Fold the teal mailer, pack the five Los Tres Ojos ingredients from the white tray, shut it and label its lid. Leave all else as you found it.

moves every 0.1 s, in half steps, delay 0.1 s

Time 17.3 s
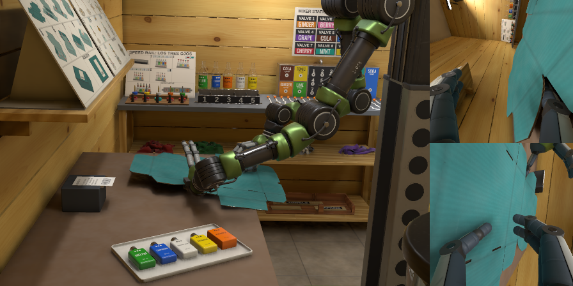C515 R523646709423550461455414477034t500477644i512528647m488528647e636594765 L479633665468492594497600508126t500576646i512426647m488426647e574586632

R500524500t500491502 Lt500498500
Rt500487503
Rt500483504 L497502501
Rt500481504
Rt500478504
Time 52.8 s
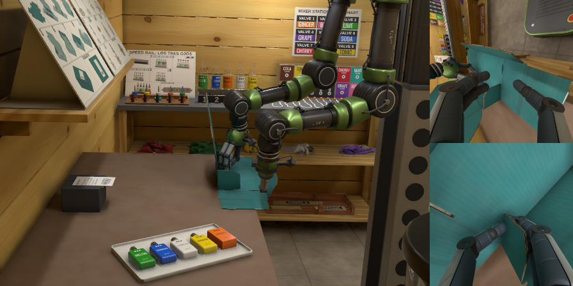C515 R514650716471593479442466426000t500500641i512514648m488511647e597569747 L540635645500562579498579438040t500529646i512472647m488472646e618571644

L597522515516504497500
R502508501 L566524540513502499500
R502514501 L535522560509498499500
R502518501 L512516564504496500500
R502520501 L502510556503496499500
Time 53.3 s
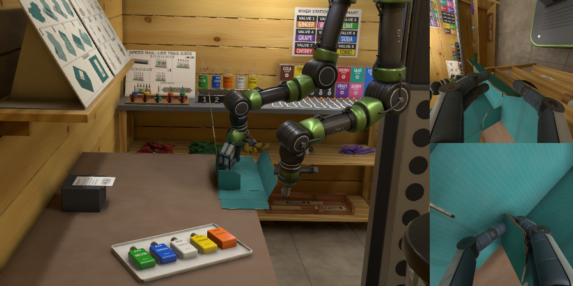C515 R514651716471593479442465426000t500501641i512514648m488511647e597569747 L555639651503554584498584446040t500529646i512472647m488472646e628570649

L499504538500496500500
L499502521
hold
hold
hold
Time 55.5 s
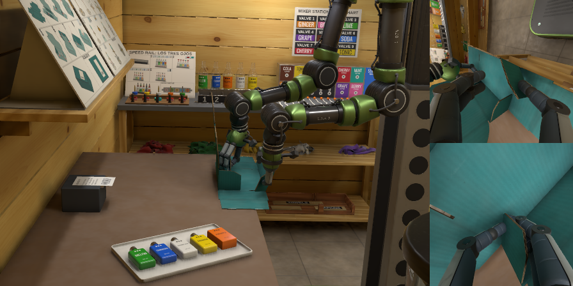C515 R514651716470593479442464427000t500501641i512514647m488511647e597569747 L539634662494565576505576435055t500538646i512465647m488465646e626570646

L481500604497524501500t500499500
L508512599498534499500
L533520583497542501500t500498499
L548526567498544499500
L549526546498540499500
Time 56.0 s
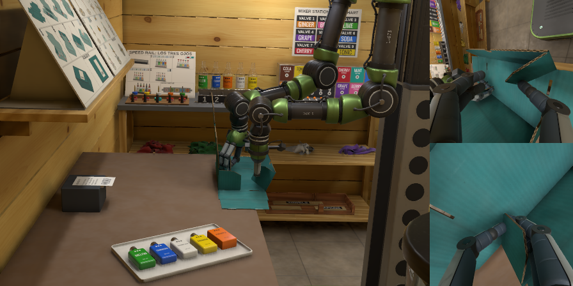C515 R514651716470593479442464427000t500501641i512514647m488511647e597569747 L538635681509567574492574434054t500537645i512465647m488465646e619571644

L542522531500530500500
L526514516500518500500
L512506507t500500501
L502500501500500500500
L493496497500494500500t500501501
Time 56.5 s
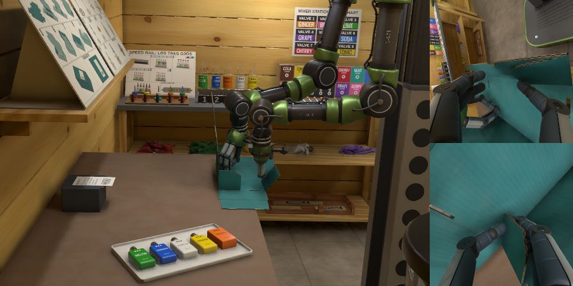C515 R514651716470593479442464427000t500501641i512514647m488511647e597569747 L545638686521567571480574435053t500536645i512465647m488465646e619571644

L475488486502482501500
L459480474503472499500
L450476456503462499500t500501500
L450476439503458499500
L464478418504458500500
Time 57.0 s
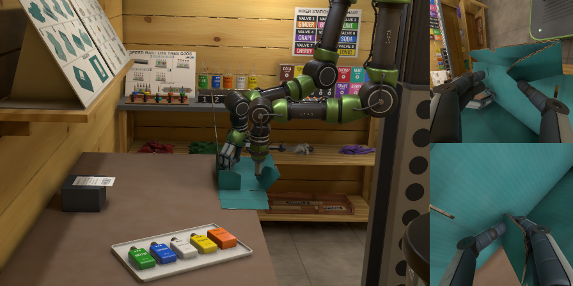C515 R514651716470593479442464427000t500501641i512514647m488511647e597569747 L538635681509566574492575434054t500536646i512465647m488465646e619571644

L478482400506462500500
L498486386508472501500
L511490378513480500500
L522496374513488500500
L526506373515490501500
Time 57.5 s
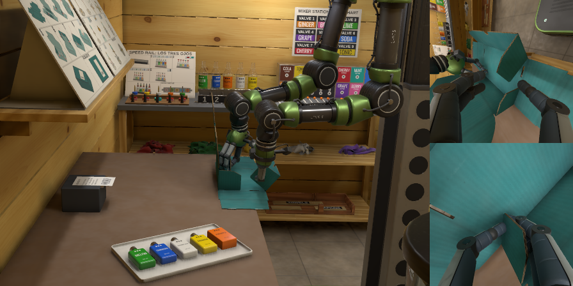C515 R514651716470593479442464427000t500501641i512514647m488511647e597569747 L535631659492561578506579439055t500537646i512465647m488465646e622571645

L529518372512492502500
L528528374512492502500
L526536378510492502500
L524548383510490502500
L517568397510490502500
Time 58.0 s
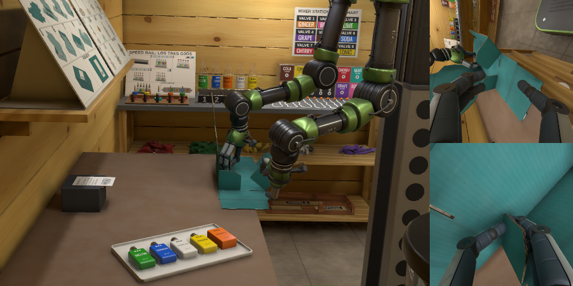C515 R514651716470593479442464427000t500501641i512514647m488511647e597569747 L541636632485553583509585448055t500537646i512465647m488465646e617571644

L509584414508490501500
L503584435506492500500
L500570455504494501500
L499544474502496501500
L500522489
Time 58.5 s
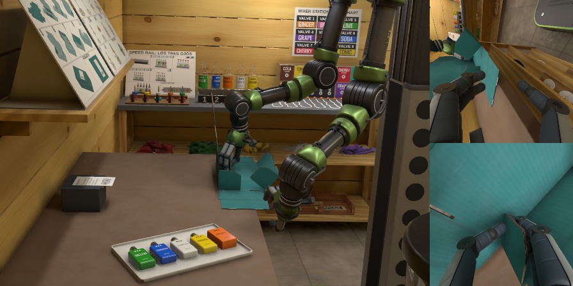C515 R514651716470593479442465427000t500501641i512514647m488511647e597569747 L543651617479547586511588454055t500537646i512465647m488465646e606569633

hold
hold
hold
L498518499t500504500i500496500m500495500
L497540497t500512500i500487500m500487500
L495566496t500518500i500482500m500482500
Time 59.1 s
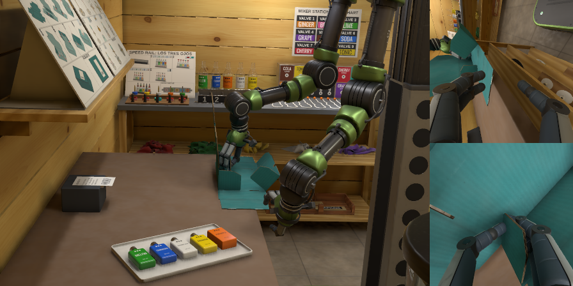C515 R514651716470593479442464427000t500501641i512514647m488511647e597569747 L543653616479547585511588454056t500538646i512464647m488464646e605569630

L492580499500502500500
L493570519
L494546538
L498518552
L498496552500500500500
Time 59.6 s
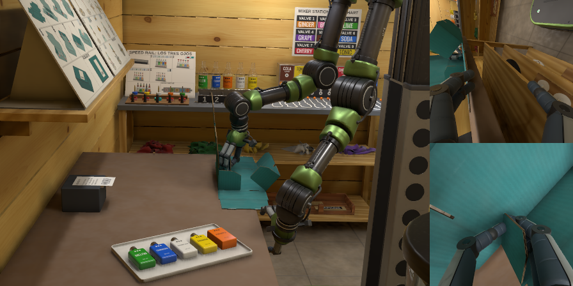C515 R514651716470593479442465427000t500501641i512514647m488511647e597569747 L541667618479546586511589455091t500555646i512447647m488447646e595565621

L499470542506498500500
L501452530511498498500
L504446529519494490500
L506446534524490481500
L510450542529488474500
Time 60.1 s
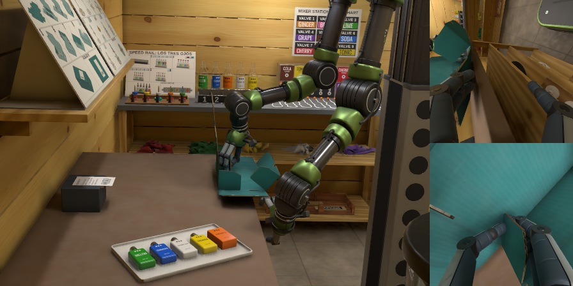C515 R514651716470593479442464427000t500501641i512514647m488511647e597569747 L541661626479543588513590459091t500555646i512447647m488446646e601568629

L513452550530486471500i500498499
L514452554533488470500
L512452560533488468500
L511452568535492470500
L509454578536494471500i500497500
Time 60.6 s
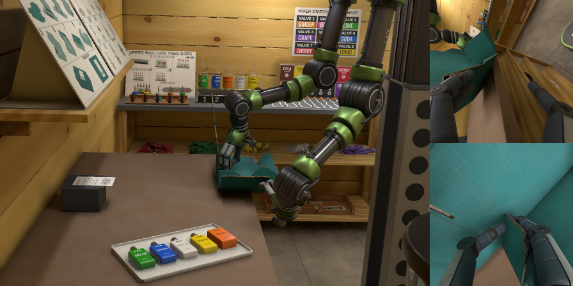C515 R514651716470593479442465427000t500501641i512514647m488511647e597569747 L544651636477527594534592482091t500555646i512447646m488446646e604569632

L509458584540496474500
L506464586541496477500
L505474585543498482500
L502480580541498488500
L502488565535500492500
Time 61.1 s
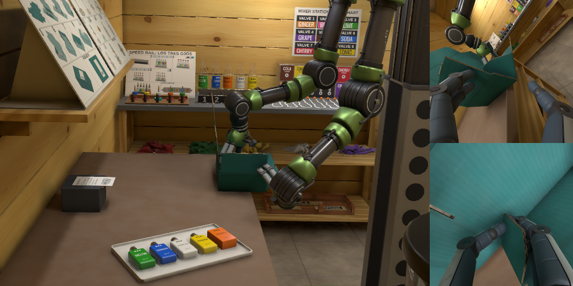C515 R514651716470593479442465427000t500501641i512514647m488511647e597569747 L545642653477504597551586509092t500555646i512446646m488446646e604569635

L499492549527500497500
hold
L499500515506500500500
Li500500501
hold
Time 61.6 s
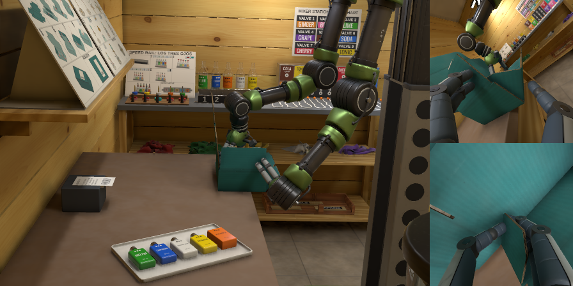C515 R514651716470593479442465427000t500501641i512514647m488511647e597569747 L545639663477487596553581524093t500555646i512444646m488446646e599568633

Li500501501
Li500502500
L497498503502500501500t500492500i500508500m500509500
L495496507504500501500t500489500i500511500m500513500
L492496510505498504500t500489500i500512500m500513500
L490496509499498508500t500489500i500512500m500512500
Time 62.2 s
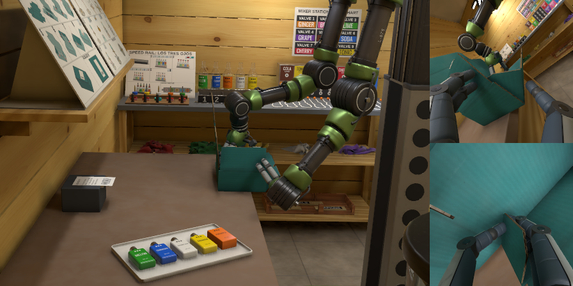C515 R514651716470593479442465427000t500501641i512514647m488511647e597569747 L545639663477485596553581525081t500549646i512449647m488453646e598568633

L488496508494498511500t500503500i500512500m500512500
L486494508489498513500i500512500m500510500
L486494508482498513500i500510500m500505500
L488494510479498511500i500505500m500504500
L489494513474498507500t500494500i500504499m500504500
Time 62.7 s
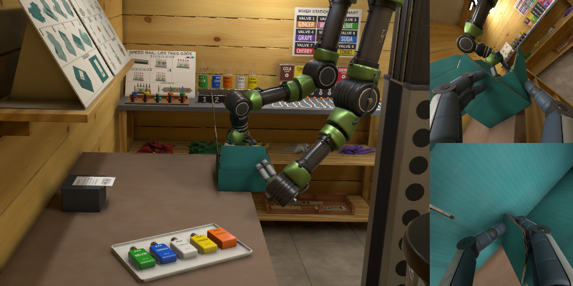C515 R514651716470593479442465427000t500501641i512514647m488511647e597569747 L543638665476488596547586522066t500549646i512465647m488467646e602569635

L491494514471500502500t500479498i500513497m500513498
L492494516468498494500t500466494i500522494m500522495
L495496519464494489500t500468493i500520494m500522494
L495498519461490485500t500482496i500511497m500518496
L496498518457488484500t500483495i500513497m500524494
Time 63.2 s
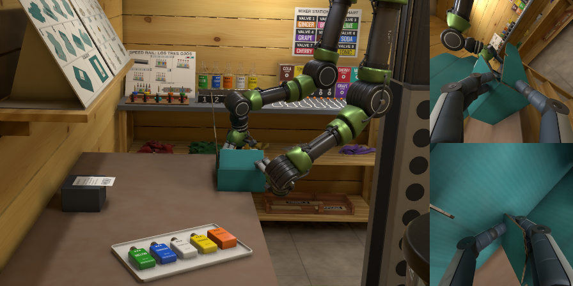C515 R514651716470593479442465427000t500501641i512514647m488511647e597569747 L542637666475508596547588505033t500528643i512482643m488474645e613571642

L496498516455488483500t500494499i500505501m500517498
L496500518454488481500t500499501i500500502m500513499
L493504519452488480500t500504502i500495503m500509500
R502518501 L493506519452488480500t500507502i500494502m500507499
L494508515461490485500t500507502i500494502m500506500
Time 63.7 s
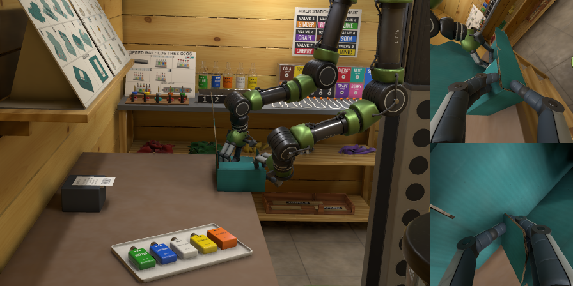C515 R514651716470593479442464427000t500501641i512514647m488511647e597569747 L541637669469540586557580483025t500524643i512487644m488476646e625570646

L497510509476494491500t500507501i500495501
L499510504i500496501m500506499
Lt500500501i500488501m500496500
Lt500499501m500494500
hold
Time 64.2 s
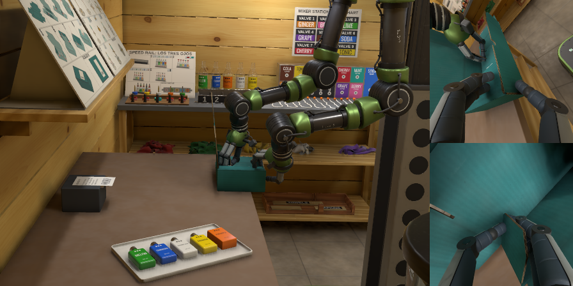C515 R514651716470593479442464427000t500501641i512514647m488511647e597569747 L541637670468556576562573472040t500533645i512478646m488473647e629570646

Lm500498500
hold
R500500500500500500500 L500500500500500500500m500501500
Lm500503500
R498502499
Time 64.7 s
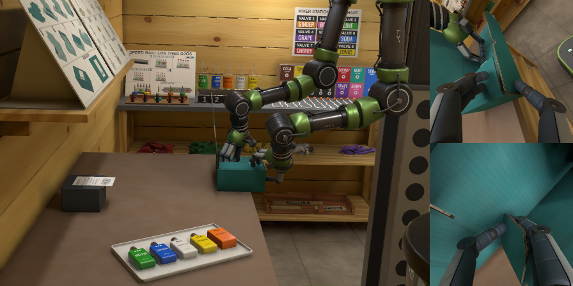C515 R514651716470593479442464427000t500501641i512514648m488511647e597569747 L541638670469556576563573472046t500532646i512470646m488466647e629570646

L499502502t500500499m500504499
Lm500505499
R502506501
R503516503501498496500 L499506502499500497500t500499500m500506500
R507522505503498493500 L501508503500500496500t500498500m500507500
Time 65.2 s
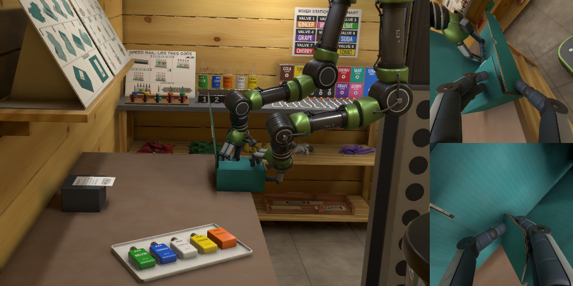C515 R514650716469593479442464427000t500501641i512514648m488511647e597569747 L540637670468556576562573472047t500533645i512470646m488466646e629570646

R507522505 L501508503
Lm500508500
hold
Lt500499500m500509499
Lm500509499
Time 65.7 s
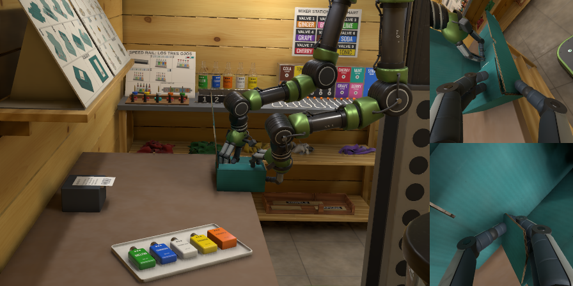C515 R514651716471593479442465426000t500501641i512514648m488512647e596569747 L541638670469556576563572472045t500531645i512470646m488467647e628570646

hold
L499504502
Lm500509498
Lt500501500i500497500m500507498
L500506504493500497500t500502500
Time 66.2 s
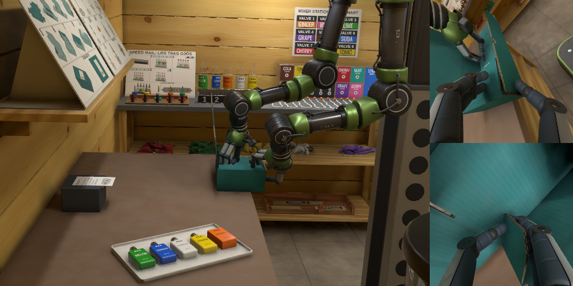C515 R514651716471593479442465427000t500501641i512514648m488512647e596569747 L540638670469557576563572472045t500531645i512470646m488468647e628570646

L500510506482498496500i500498500
L498516510470496493500t500502501
L500520511462494492500
L501522509460492494500
L502522507460490494500m500504500
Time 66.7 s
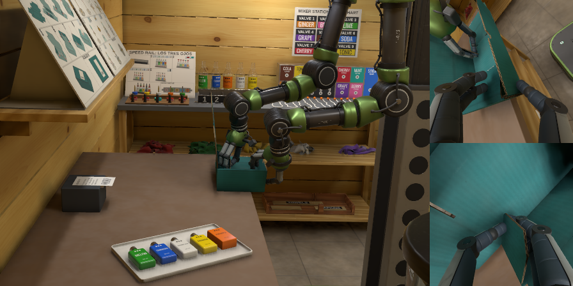C515 R514651716471593479442465427000t500501641i512514648m488512647e596569747 L540640671469569565566565463048t500534646i512468646m488470646e629570645

L503518503459490495500
L506512500456490498500t500499499m500503500
L510506497455490500500m500503500
L508502496455492500500m500504500
L507502494463504497500m500505500
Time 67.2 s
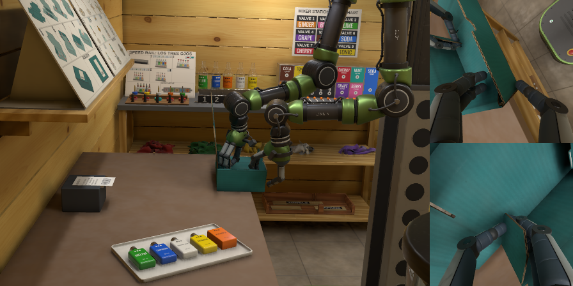C515 R514651716471593479442465427000t500501641i512514648m488512647e596569747 L541643671466586539570551450049t500533645i512468646m488467646e630570642

L505504491470516493500
L504506489476528489500
L505508487480534486500m500508499
L498508489482538485500
L493508491482540485500m500509499
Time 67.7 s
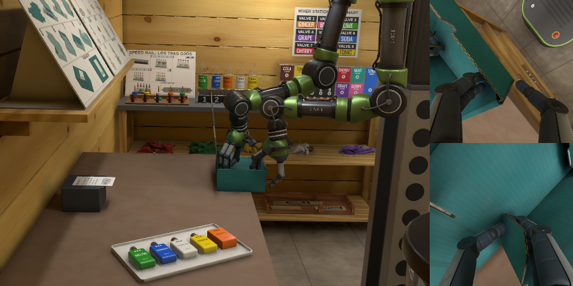C515 R514651716471593479442465427000t500501641i512514648m488512647e596569747 L542643669475593526563536431049t500533645i512468646m488465647e626570641

L488508493482540485500
L484510496480540486500
L479510499481540489500
L473508503480542490500
L469508508482542491500
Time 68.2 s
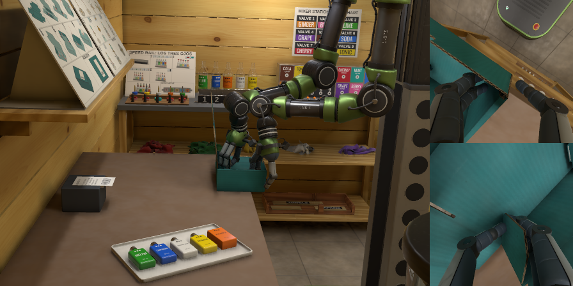C515 R514651716471593479442465427000t500501641i512515648m488512647e596569747 L539644668490598519542522412047t500533645i512468646m488471646e618571644

L469506510481542493500m500502500
L471506510483542494500m500501500
L472504511484542496500m500500501
L477504511488538498500m500499500
L484504509490532498500m500499500
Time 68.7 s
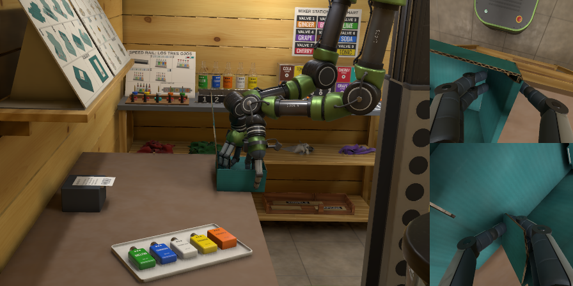C515 R514651716471593479442465427000t500501641i512514648m488512647e596569747 L533646670499600509513509401047t500533645i512468646m488471647e609570648

L492502505494520500500m500499500
Lm500499500
Lm500499500
L500502500500502500500m500498500
hold
